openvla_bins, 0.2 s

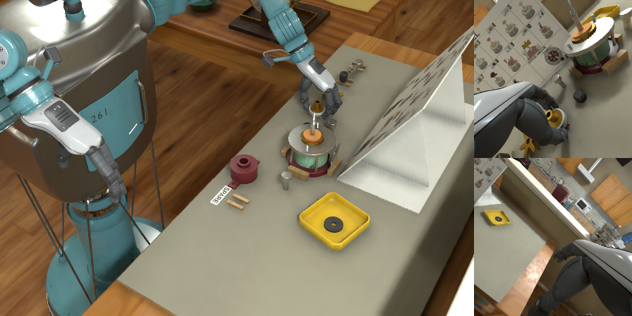R -228 28 902, 3 73 68, 83 36 -42, 96, tips 15 -12 123, 21 106 124, 4 106 125. L 201 -123 1464, 3 73 68, -83 -36 42, 41, tips 15 -18 124, 24 -73 126, 6 -74 125. Base. Camera 944, -3 -73 -68

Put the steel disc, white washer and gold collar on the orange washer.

128 128 128 128 128 128 255 128 128 128 128 128 128 128 128 128 128 124 124 128 128 128 68 128 128 128 128 128 128 128 128 128 128 128 128
